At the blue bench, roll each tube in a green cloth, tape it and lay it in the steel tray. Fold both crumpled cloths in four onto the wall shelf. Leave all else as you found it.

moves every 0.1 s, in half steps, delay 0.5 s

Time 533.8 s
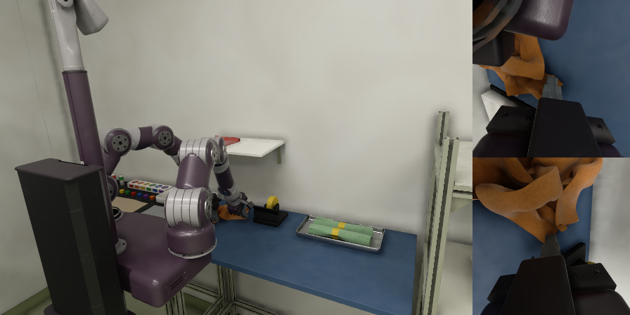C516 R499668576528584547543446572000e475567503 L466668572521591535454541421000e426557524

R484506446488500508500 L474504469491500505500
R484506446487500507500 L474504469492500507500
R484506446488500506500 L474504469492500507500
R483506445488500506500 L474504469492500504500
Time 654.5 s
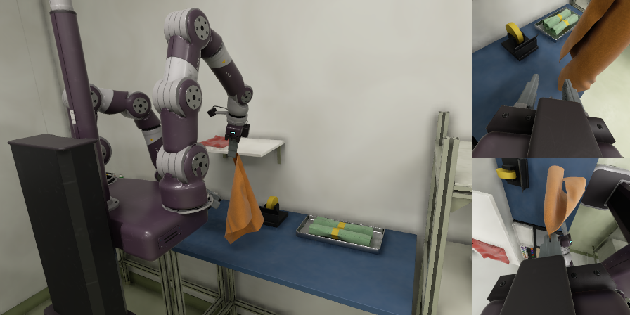C516 R492576512483594531480527406002e473479448 L475627527581559505506500400049e413526511

hold
hold
hold
hold
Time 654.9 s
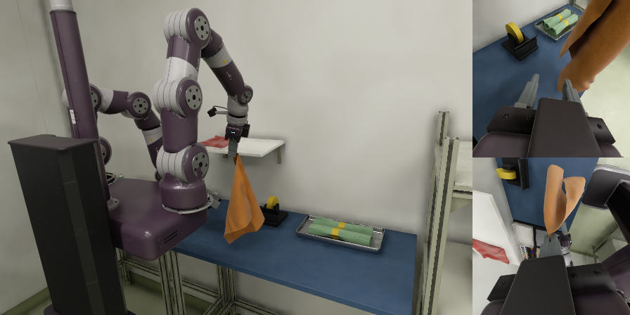C516 R492576512483594531480527406002e473479448 L475627527581559505506500400049e413526511

hold
hold
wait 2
L510500500500506500500
L522502502500512500496
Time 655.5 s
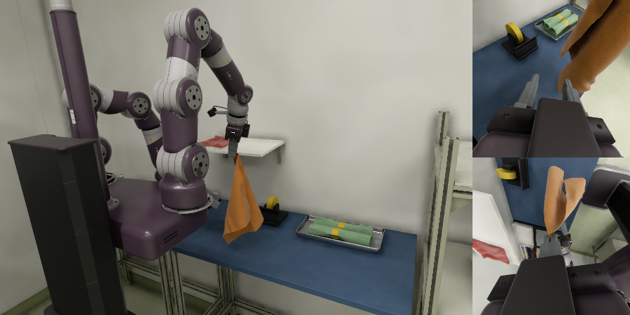C516 R492576512483594531480527406002e473479448 L475627527581559505506500400049e413526511

L532506502500518500500
L539508503500524500497
Re500502500 L539510503500528500500e518526522
L537510502500528500497e516528521
Re498504496 L532510498500528500500e519528521
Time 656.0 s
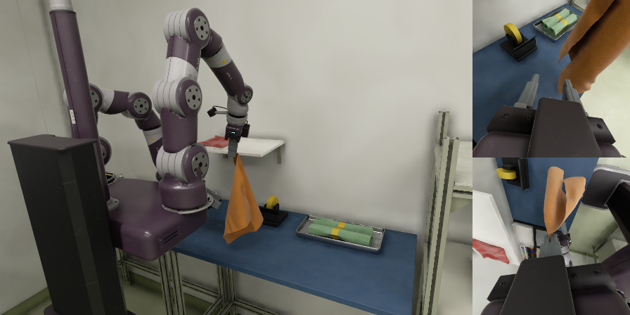C516 R492576512483594531480527406002e473479448 L476627527581559502503500400049e414527512

L531510494500528500497
L529510493500528500500
L526512490500526500500
L523512488500518500500
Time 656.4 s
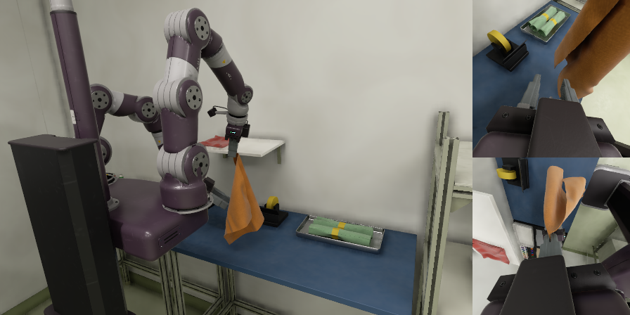C516 R492576512483594531480527406002e472479448 L486630528580559486482500402040e419532517

L521514486500508500500
R497498497 L520514488
L520516488501500498497
L519516489
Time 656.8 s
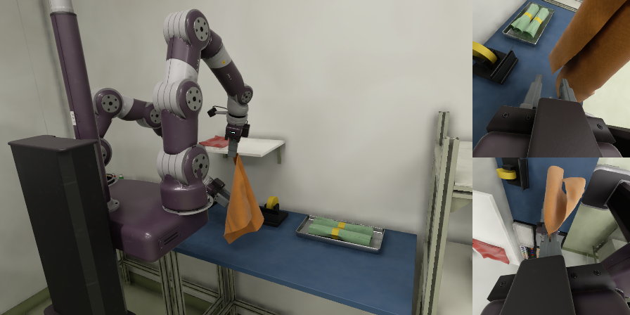C516 R492576512483594531480527406002e472480448 L492632527576559471465500406037e423536521

L518514491
L518514491
L516512490
L513512490
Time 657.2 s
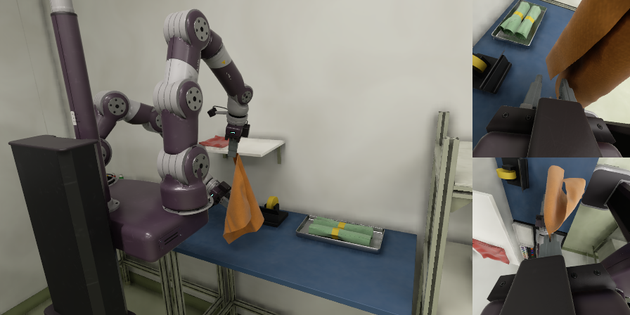C516 R492576512483594531480527406002e472479448 L497636525574559467459500409037e427541522

L513510493
L511506493
L507504495
L503500497500500500500
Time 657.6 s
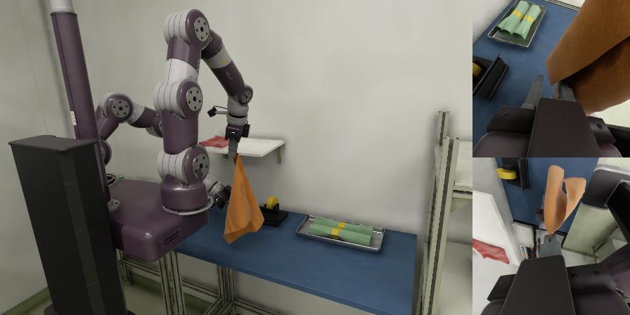C516 R492576512483594531480527406002e472480448 L502640523574559467459500409034e430546520

hold
hold
hold
hold
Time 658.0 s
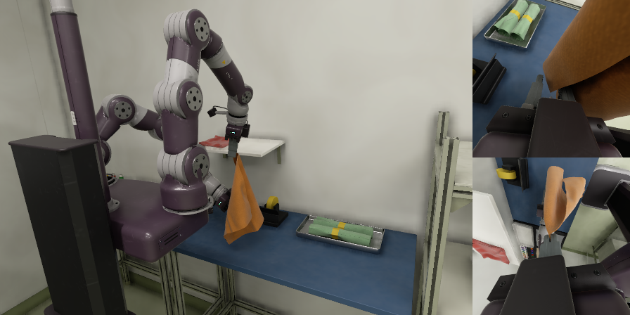C516 R492576512483594531480527406002e472480448 L504642521574559467459500409034e432548520

L497500500
hold
L497498500
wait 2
L498498499500500500466
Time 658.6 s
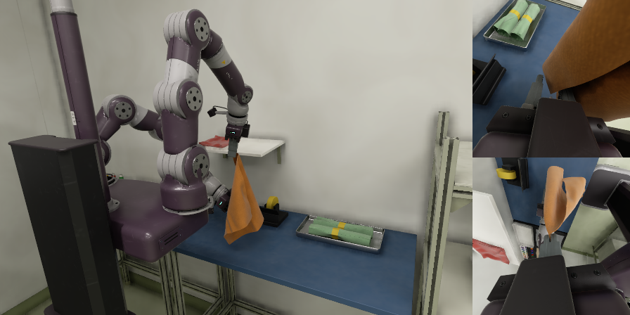C516 R492576512483594531480527406002e472480448 L504642521574559467459500409034e432548519

hold
hold
hold
hold
hold
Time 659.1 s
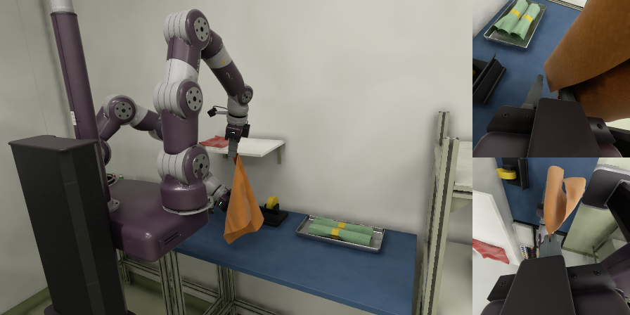C516 R492576512483594531480527406002e472480448 L504642521574559467459500409032e432548520

hold
hold
hold
hold
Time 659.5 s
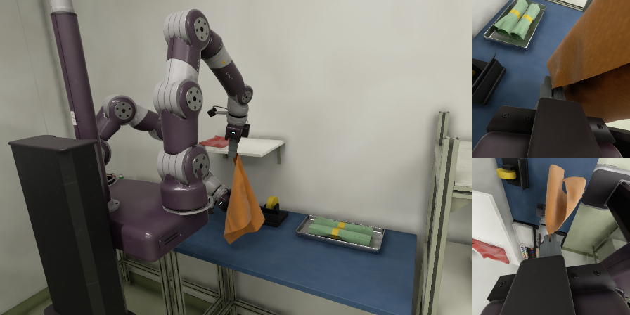C516 R492576512483594531480527406002e472480448 L504642521574559467459500409006e432548520

hold
hold
hold
hold
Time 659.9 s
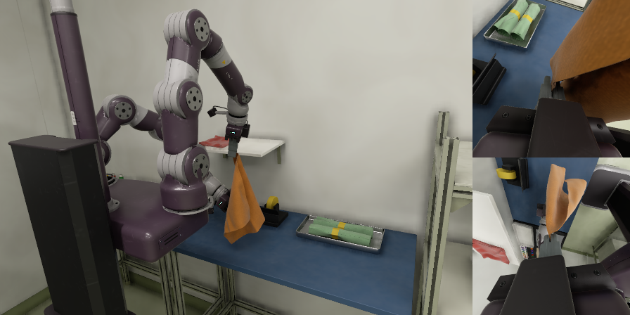C516 R492576512483594531480527406002e472480448 L504642521574559467459500409006e432548520

hold
hold
hold
hold
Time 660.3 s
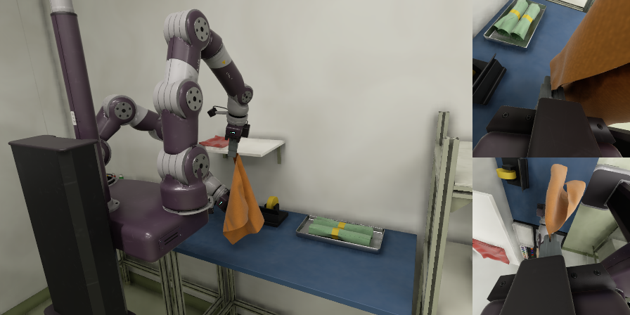C516 R492576512483594531480527406002e472480448 L504642521574559467459500409006e432548520

hold
hold
hold
hold
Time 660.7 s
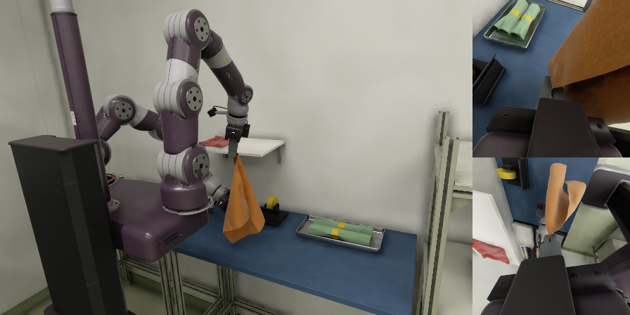C516 R492576512483594531480527406002e472480448 L504642521574559467459500409006e432548520

hold
hold
hold
hold
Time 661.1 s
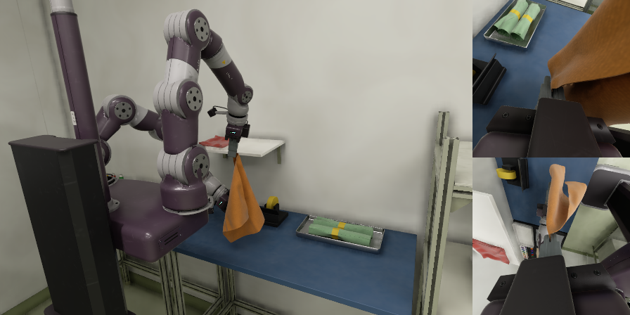C516 R492576512483594531480527406002e472480448 L504642521574559467459500409006e432548520

hold
hold
hold
hold
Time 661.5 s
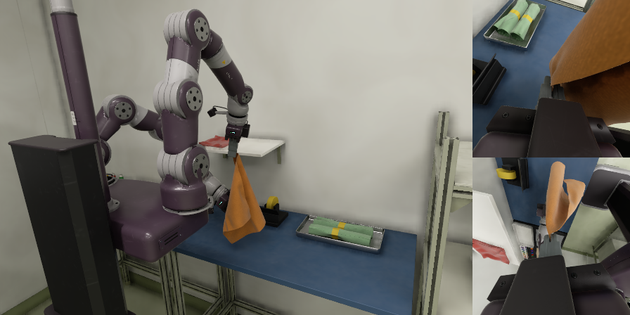C516 R492576512483594531480527406002e472480448 L504642521574559467459500409006e432548520

hold
hold
hold
hold
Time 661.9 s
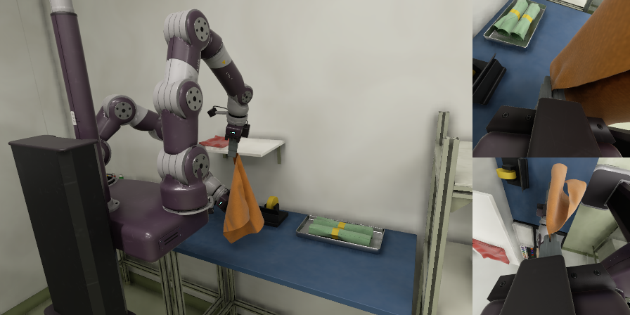C516 R492576512483594531480527406002e472480448 L504642521574559467459500409006e432548520

hold
hold
hold
hold
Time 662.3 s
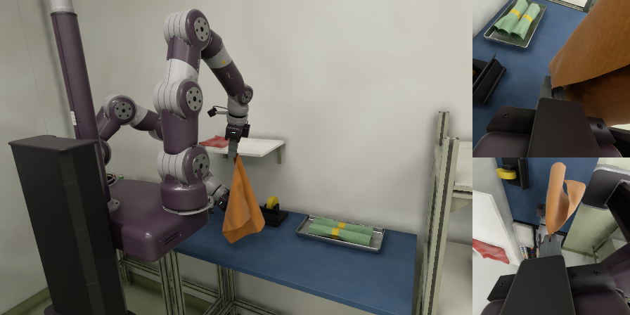C516 R492576512483594531480527406002e472480448 L504642522574559467459500409006e432548520

hold
hold
hold
hold
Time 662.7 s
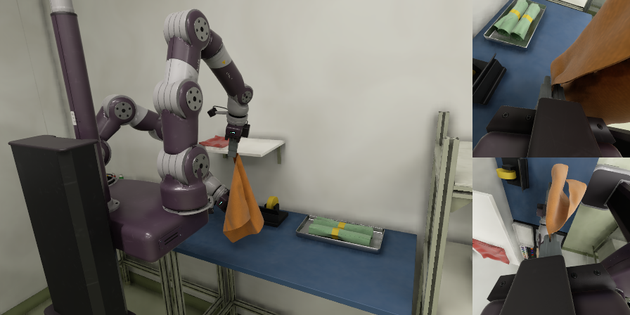C516 R492576512483594531480527406002e472480448 L504642521574559467459500409006e432548520

hold
hold
hold
R501496496499500502500 L487494503503500503500
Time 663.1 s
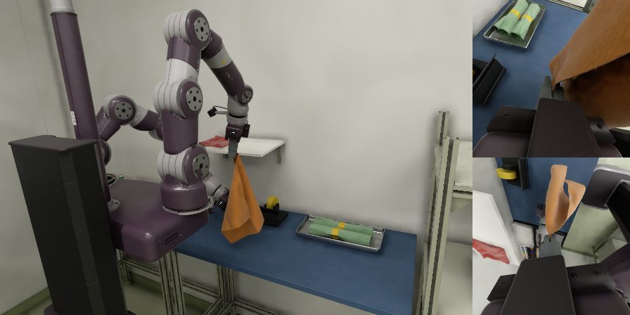C516 R492576512483594531480527406002e472480448 L504642521574559467459500409006e432548520

R506494489499502502500 L475492506505500507500
R511494483499504504500 L466486511507500511500
R513494480499506504500 L457482512507500513500
R513494480497508503500 L454480512509502515500
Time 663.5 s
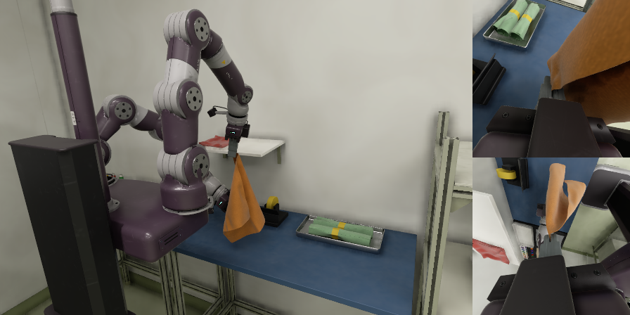C516 R492576512483594531480527406002e472480448 L504642522574559467459500409006e432548520

R514496483497508503500 L454480512510502516500
R514500483497506503500 L454476512510502516500
R514502483499506504500 L456474510510502516500
R514502483499506504500 L457474509510502516500
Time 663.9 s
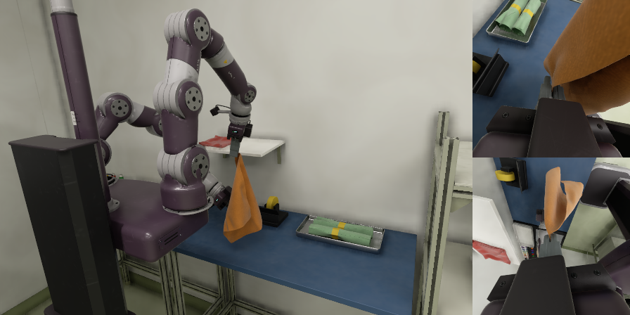C516 R495575509480593531477526406002e473479447 L497639524569565470459501409006e429542520

R511504483496506505500 L457472509510502516500
R510506485496506505500 L458470507510502516500
R510506488499508504500 L458468507509502518500
R510508488499508504500 L459466506509500518500
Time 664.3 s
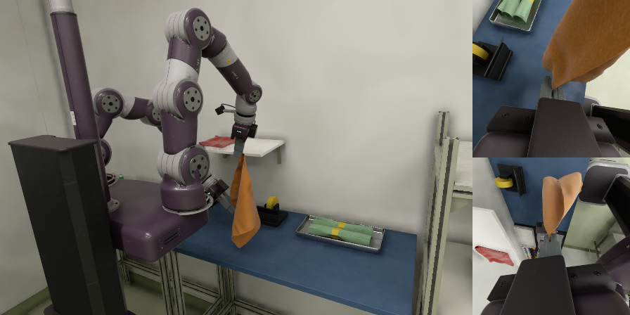C516 R498575506480593530472524407002e473479446 L489635526563573474458503409006e426534519

R508510486497506503500 L461464504510500516500
R506510487497506503500 L462464503510502516500
R504510488499506504500 L461464504510502516500
R506510489499506504500 L461464504510502516500
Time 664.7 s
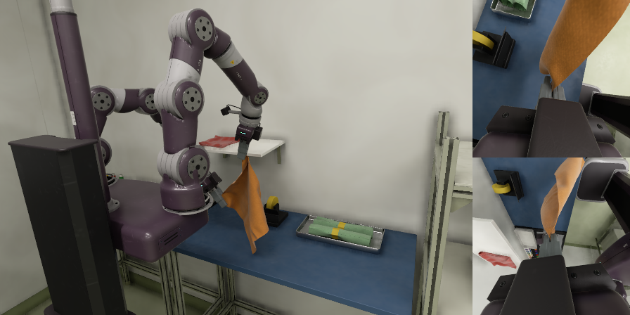C516 R500576503477593530467521408002e475480447 L480630528554582479457505410006e422524517

R508510491497506503500 L462466503509502518500
R506512489497508503500e506500502 L462464503509500518500e496450492
R505514491499508504500e515502507 L463462501510500516500
R502514491499506504500e517504508 L464462500510502516500
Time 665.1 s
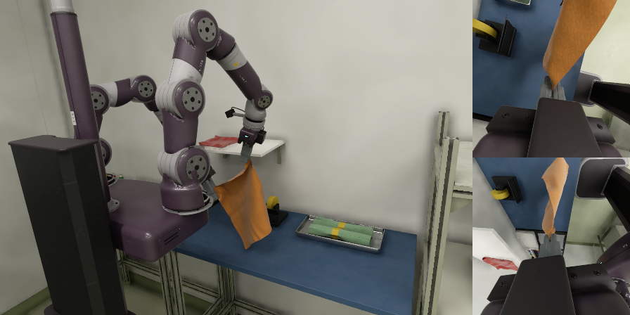C516 R503579501475592530461519410002e478480447 L471621530543589486456507411006e418511513

R501514493498506506500e515504510 L466460501510502516500
R501516493497506503500 L466460498509502518500
R501516496497506503500 L467458496509500518500
R498518496499508504500 L470458496509500518500
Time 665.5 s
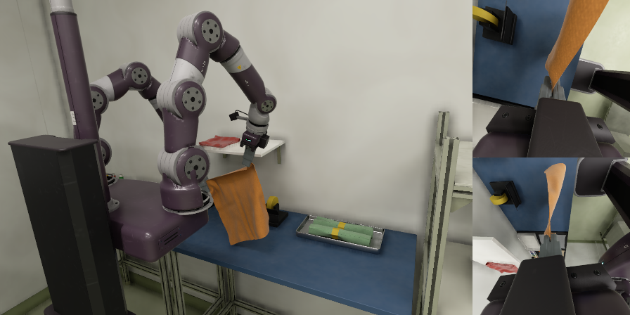C516 R504582499474592530457517411002e480481448 L464614530534594492455508411006e416503511

R497518495499508504500 L471456495510502516500
R495518496497508503500 L471456495510502516500
R496518499497506503500 L474456494510500516500
R496514499499506502500 L478464495507500513500
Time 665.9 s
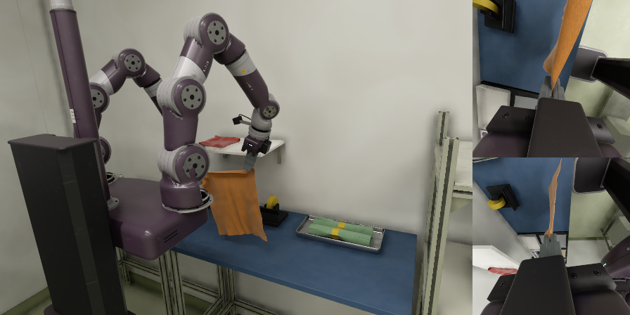C516 R505585498472591530453514413002e483482450 L458606530523597498452509413006e414493508

R498510499 L484472497505500509500
R498506499498502499500 L488484498503500505500
hold
hold
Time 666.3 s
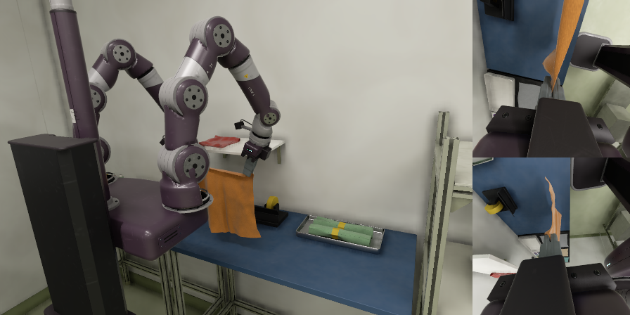C516 R504590498469590530448510415002e486484452 L452597529512599506451511414006e409487501

hold
hold
hold
hold
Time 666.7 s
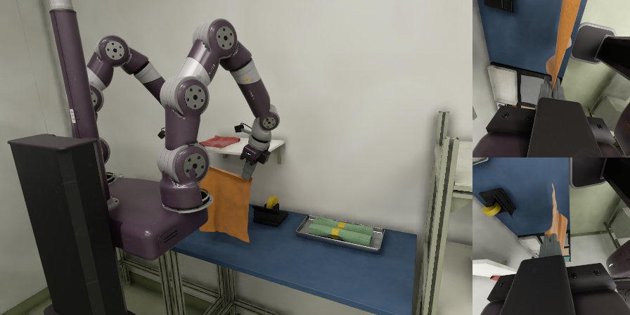C516 R503592498468590530446509416002e488485454 L450592529506599510450511414006e407484498

hold
hold
hold
hold
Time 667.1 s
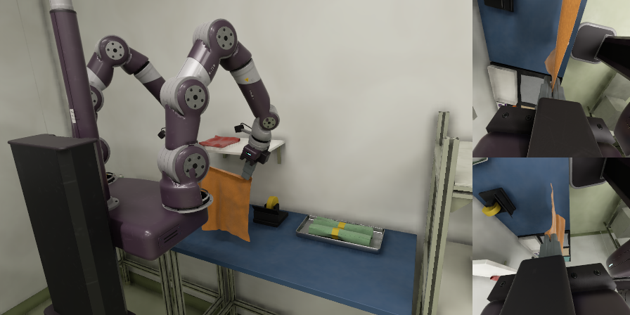C516 R503592498468590530446509416002e488485454 L450592529506599510450511414006e407484498

hold
hold
hold
hold
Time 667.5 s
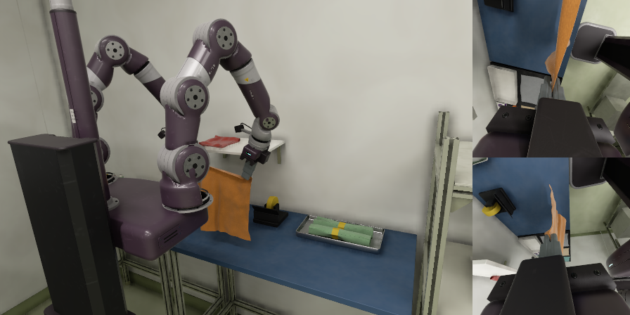C516 R503592498468590530446509416002e488485454 L450592529505599510450511414006e407484498

hold
hold
hold
hold
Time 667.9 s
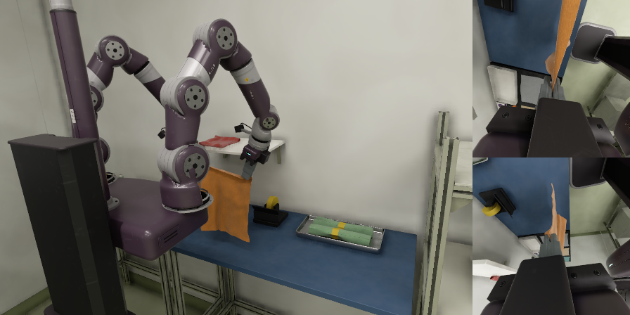C516 R503592498468590530446509416002e488485454 L450592529505599510450511414006e407484498

hold
hold
hold
hold
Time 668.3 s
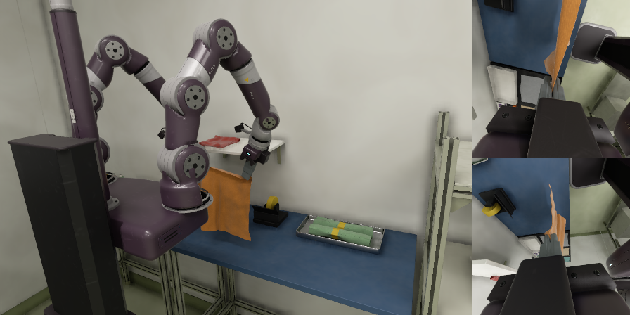C516 R503592498468590530446509416002e488485454 L450592529506599510450511414006e407484498

hold
hold
hold
hold
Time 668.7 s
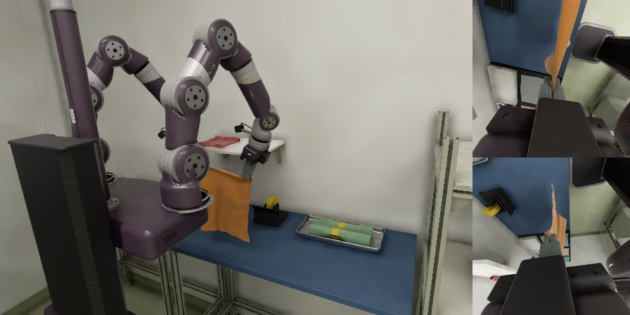C516 R503592498468590530446509416002e488485454 L450592529505599510450511414006e407484498

hold
hold
hold
hold
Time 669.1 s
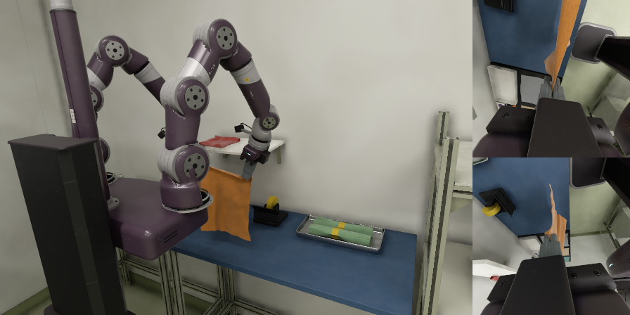C516 R503592498468590530446509416002e488485454 L450592529506599510450511414006e407484498

hold
hold
hold
hold
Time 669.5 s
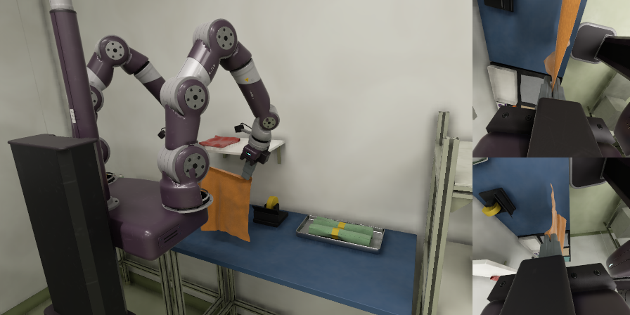C516 R503592498468590530446509416002e488485454 L450592529506599510450511414006e407484498

hold
hold
hold
hold
